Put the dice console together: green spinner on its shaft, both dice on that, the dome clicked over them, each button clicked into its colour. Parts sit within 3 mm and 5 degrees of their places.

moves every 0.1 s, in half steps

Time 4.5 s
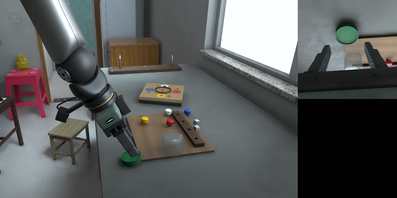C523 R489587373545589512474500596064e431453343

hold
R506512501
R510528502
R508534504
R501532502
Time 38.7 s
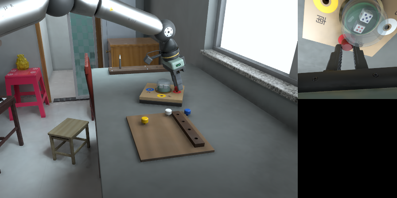C523 R529588474529595510469499595020e433506432

R500530500498500501500
R500528500
R500534500
R500536500
R500534500
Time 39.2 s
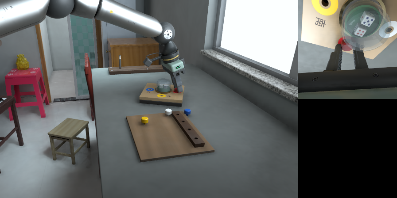C523 R529589474529595510469500595020e434507433

R500524500
R500512500
R500502500
R500494500500500500500
R500492500
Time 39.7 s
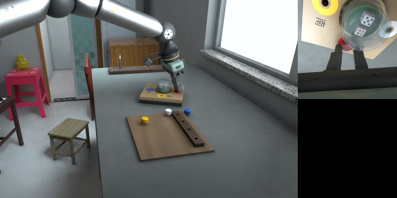C523 R529589474529595510469500595020e433507432

hold
hold
hold
R500498500501500502510
R501498502501500502506
R500484500
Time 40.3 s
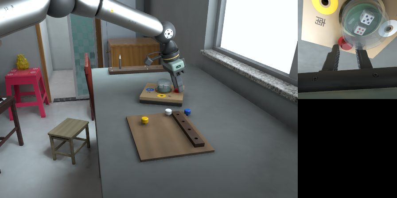C523 R529589475529595510469499595030e434506432

R496470495e488486502
R485452476
R475444453500500500508
R463452430500492500500
R453476414498484501500
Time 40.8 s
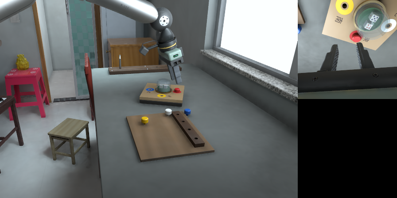C523 R524577465529595511466499594034e426491430

R450490407498484501500
R450496407498484501500
R450500407498484501500e481430451
R450504407500484500500e485436447
R450510407500482500500
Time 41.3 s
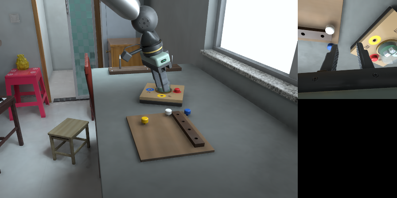C523 R510576439527595516451499587034e420469417

R451518408498480501500
R456532415
R463546430498496501500
R477546457
R490538482
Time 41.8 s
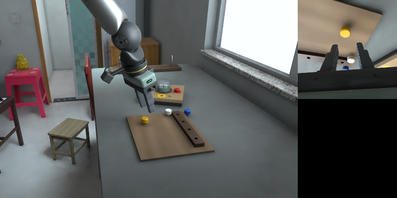C523 R499585419525595517443500582034e424461402

R496522495
hold
hold
hold
R500510500
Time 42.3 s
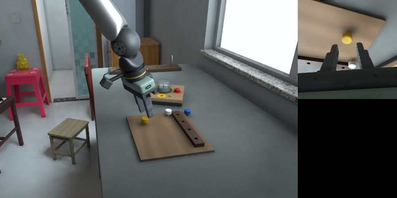C523 R498588418525595517443500582034e426462402

R500520500
R498524501
R497520500
R499512498
R500504500
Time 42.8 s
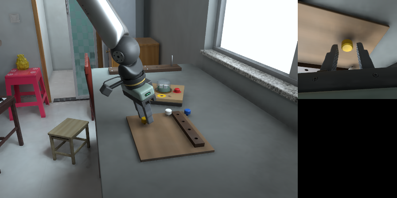C523 R498593418525595517443500582034e430464402

hold
hold
R502500499500500500479
hold
hold
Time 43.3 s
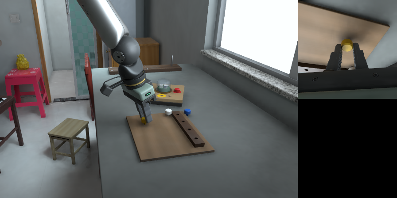C523 R498593418525595517443500582020e430464402

hold
R498498501e494502508
R501484504
R504468515500500500490
R514460543500494500500
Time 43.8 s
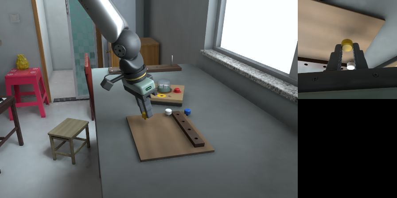C523 R499588421524595517443500582020e426463404

R523462572500486500500
R527474587500478500500
R529486595500468500500
R531496601500464500500
R530500602502466499500e521546535
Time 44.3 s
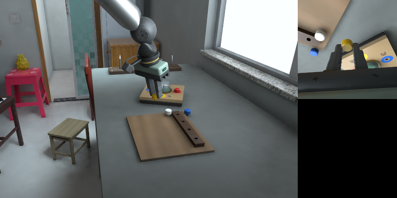C523 R507583446519596523423500564020e426470413

R529502595502470499500
R524506583502476499500
R519510562502486499500
R513512541
R506508521
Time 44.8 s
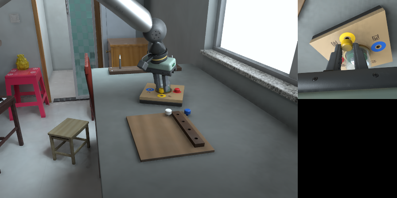C523 R512585464516595526414500552020e431482420

hold
hold
R500500500
hold
R500506500
R500510500
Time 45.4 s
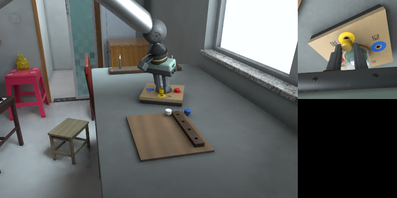C523 R512586464516595526414500552020e432482420

R501512502
R500512500
R500520500
R500526500
R500524500498500501500
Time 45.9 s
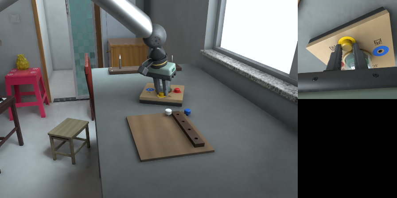C523 R512589464516595526414500552020e433484421

R500528500
R500530500
R500528500
R500522500
R500512500
R500504500500500500500
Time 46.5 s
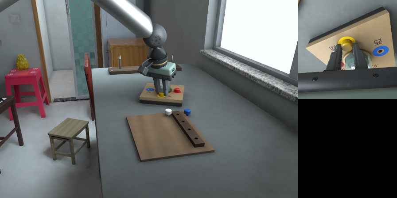C523 R512589464516595526414500552020e433484421

R500496500
hold
hold
R500498500500500500510
R500498500500500500506
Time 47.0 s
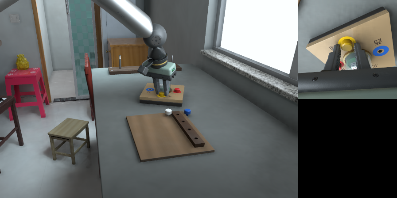C523 R512589464516595526414500552029e433484420

R500484500
R503468497500502500500
R516460482500506500500
R529462463500512500508e500486490
R539474456500524500500
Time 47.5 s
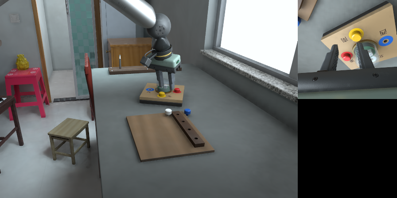C523 R517580459518595525419500558034e432481418

R539488456500534500500
R542498450500536500500
R544500446500536500500
R540504451500538500500
R535512458500536500500
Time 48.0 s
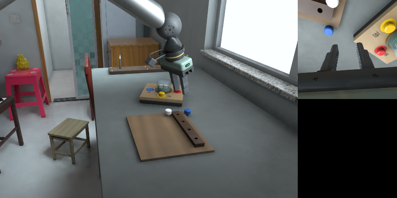C523 R528580445525595517444500583034e434483418

R534526459500526500500
R535538458500518500500
R524542473e523532502
R510536490
R502520496
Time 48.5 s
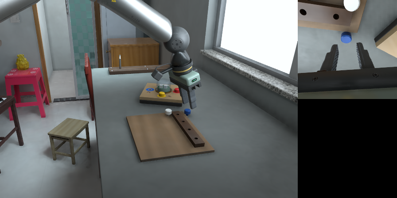C523 R534590438527595514454500589034e440490418

R500506497
hold
hold
R500510500
R500520500
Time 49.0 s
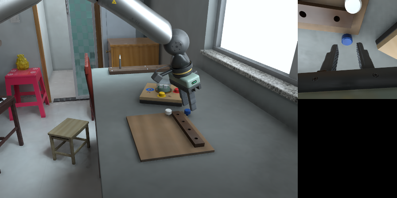C523 R534591438526595514454500589034e441490418

R498522501
R498518501
R500512500
hold
hold
R498500501
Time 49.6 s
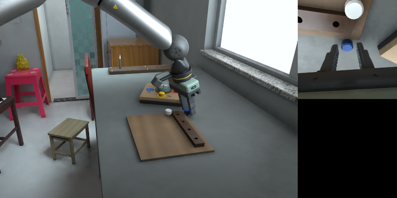C523 R534595438527595514454500589034e442492418

hold
hold
R500500500500500500479
hold
hold
hold
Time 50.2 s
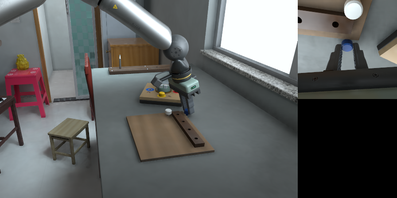C523 R534595438527595514454500589020e442492418

R500492500
R500476500
R495452507500500500490
R489426514
R477416529500504500500
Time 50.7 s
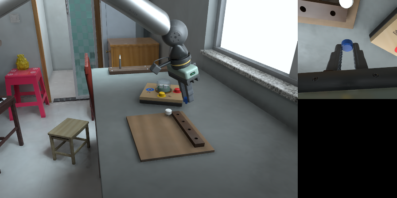C523 R532582440527595514454500589020e438487418

R461424547498508501500
R451444563498514501500e438482535
R444464574500520500500e434496546
R440482578500522500500e434506546
R435494579500522500500
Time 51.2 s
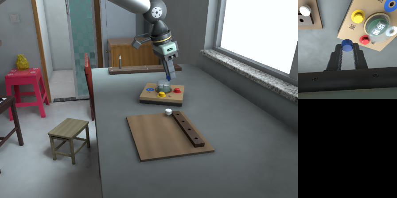C523 R517570460528595510469500595020e421483428

R438504579500522500500
R438514579500524500500
R445534568500518500500
R458556553500508500500
R475562533
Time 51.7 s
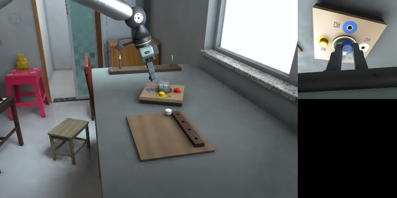C523 R503580478529595505484500599020e409491438

R490550513e495530517
R497530503e498520510
R500514500e501506502
hold
hold
hold
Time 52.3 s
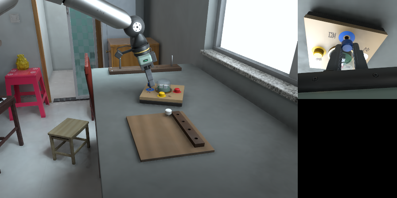C523 R502585479529595505484500599020e409495440

R500506500
R500510500
R500512500
R499514498
R500520500
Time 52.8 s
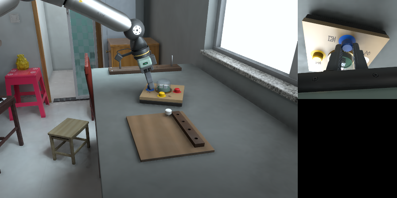C523 R502589479529595505484500599020e410496441

R500526500
R500524500
R500530500498500501500
hold
hold
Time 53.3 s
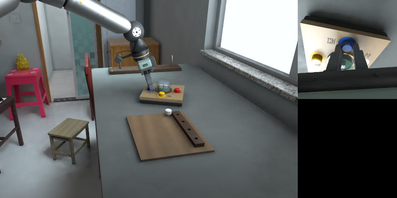C523 R502590479530595505484500599020e410497441

R500520500498500501500
R500510500
R500502500
R500494500500500500500
R500492500
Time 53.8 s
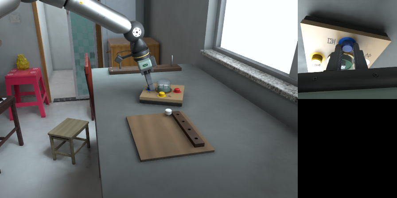C523 R502590479530595505484500599020e410497441

hold
hold
hold
R500498500
R500502500500500500510
R500502500500500500506
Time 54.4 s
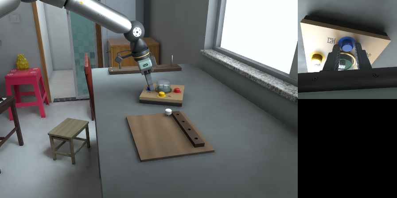C523 R502590479530595505484500599030e410497441

hold
hold
R499500498
R499486498
R502468496
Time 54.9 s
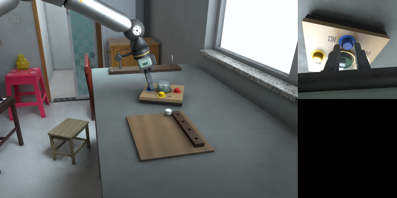C523 R502587479530595505484500599026e410496441

R508448481
R515436459500500500508
R524450431500498500500e506452472
R532474412500494500500e516456469
R534490405500494500500e525460464
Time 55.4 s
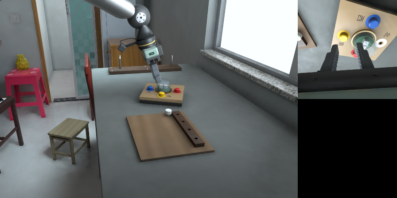C523 R508576462530595506481500598034e411484434

R534498402500494500500e531464462
R534506402500494500500
R534516405498494501500
R528534418498496501500
R524550431500498500500
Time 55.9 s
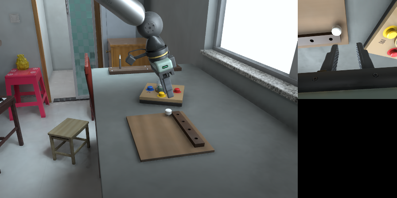C523 R517581436529595507476500597034e422478423

R515548459
R506536485
R500520497
hold
hold
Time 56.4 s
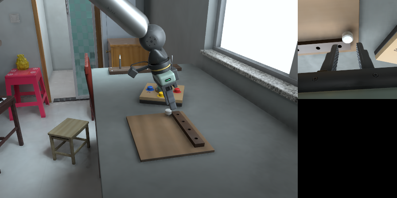C523 R518588433529595507476500597034e427480421

R498500501
hold
hold
R500510500
R498520501
R498524501
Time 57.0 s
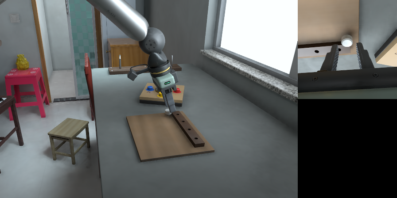C523 R518591433529595507476500597034e428481422

R498520501
R499512498e499508506
hold
R498500501
hold
R500500500500500500479
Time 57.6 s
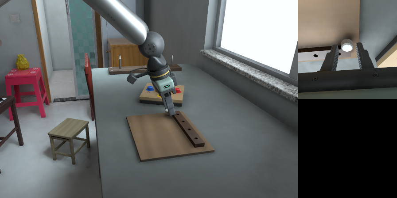C523 R518593433529595507476500597034e428482423

hold
hold
hold
R500498500
R501486502
R501468502500500500490
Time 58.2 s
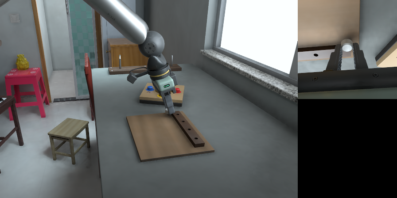C523 R518591433529595507476500597020e428482422

R500442503
R499422508
R500424528500496500500
R501438551500490500500
R501460564500480500500
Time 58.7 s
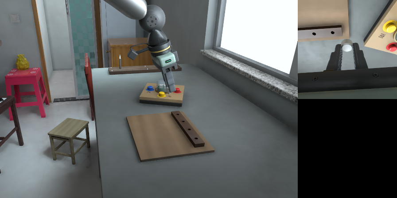C523 R518573439529595509473500596020e422475421

R500478567500470500500e501508507
R501492580500466500500
R499500597500466500500
R500502601500466500500
R499500599500468500500
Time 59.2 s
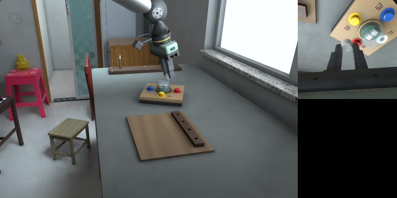C523 R518571463525596516444500583020e424481425

R498500595502468499500
R498504589502466499500
R501512577500468500500
R501522564501474502500
R499544550503484500500
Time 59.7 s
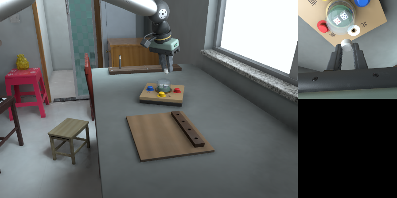C523 R518573486519596523422500563020e432494428

R501564536
R499558521e504544517
R499538506e500526513
R499518498e501508504
hold
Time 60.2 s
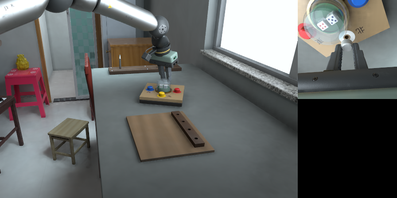C523 R518585491518595524421500561020e433503431

R500500500
hold
hold
R498504501
R496510501
R497512500
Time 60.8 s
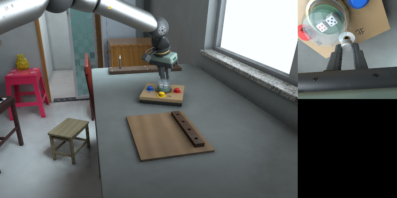C523 R517587491518595524421500561020e433503431

R500512500
R500520500
R500530500
R500530500498500501500
R500538500
